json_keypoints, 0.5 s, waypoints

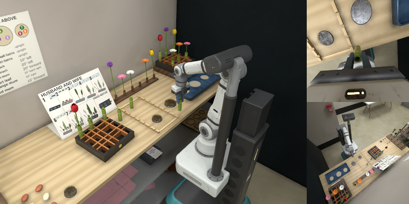R 330 -58 117, 1 0 -100, -23 -97 0, 23. Base. Camera -425 988 1034, 56 -59 -58, -74 -67 -2
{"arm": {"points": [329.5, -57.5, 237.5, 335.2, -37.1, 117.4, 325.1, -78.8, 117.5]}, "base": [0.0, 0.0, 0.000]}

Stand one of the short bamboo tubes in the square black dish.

{"arm": {"points": [401.3, 99.1, 292.6, 401.3, 109.4, 172.6, 403.3, 89.5, 172.6]}, "base": [0.1, 0.0, 0.000]}
